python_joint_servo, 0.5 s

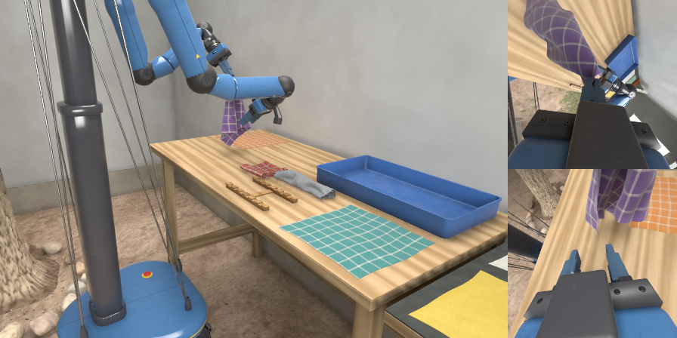R joints 3 15 74 47 -105 -106, 474 -76 181, -24 71 -66, 94 34 2, 48. L joints 0 7 121 38 -107 56, 484 84 346, 23 -59 -77, 53 -59 61, 2. Torso joints 843. Base. Camera -301 -1316 478, 52 79 -32, 84 -54 1
right.servo_j([0.044, 0.267, 1.294, 0.817, -1.840, -1.854])
right.gripper.move(0.048)
left.servo_j([0.001, 0.120, 2.116, 0.669, -1.870, 0.983])
left.gripper.move(0.002)
torso.move(0.843)
base.move(0.000, 0.000, 0.000)

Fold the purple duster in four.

right.servo_j([0.004, 0.337, 1.188, 0.812, -1.856, -1.899])
left.servo_j([0.027, 0.140, 2.053, 0.740, -1.904, 0.859])
left.gripper.move(0.000)
